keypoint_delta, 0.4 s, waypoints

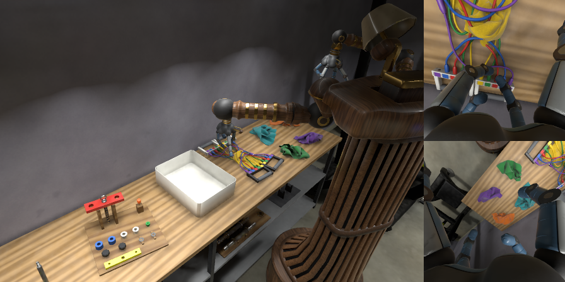R 779 643 1765, 0 100 0, -70 0 71, 163, tips 0 -148 155, 79 1 179, 0 35 132, -80 0 179. L 149 1074 1628, 4 100 2, 20 1 -98, 163, tips 0 149 155, 15 0 179, 0 -34 132, -17 0 179. Base. Camera 1170, 3 54 84, 100 -5 0

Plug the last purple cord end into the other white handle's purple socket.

R500500500497500503503500497t500500500i501501500m500500500r500500500 L555496525417500498578499495t500500500i500500500m500501500r500500500 B500500500
